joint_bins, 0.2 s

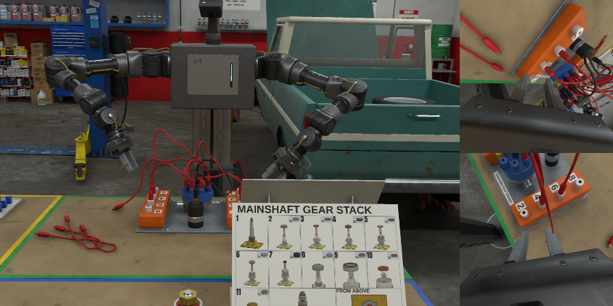R joints 86 73 -116 128 -36 -7 -119, 384 -307 162, 19 48 -86, 95 -31 4, 34. L joints 70 54 -95 104 -43 17 -19, 448 210 141, -8 -68 -73, 42 -69 59, 34. Torso joints 923. Base. Camera 2130 -23 697, -96 5 -26, 4 100 2

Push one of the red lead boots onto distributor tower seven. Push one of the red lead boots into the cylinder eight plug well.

135 97 120 108 94 117 143 80 124 123 125 108 113 142 160 79 129 128 128 128
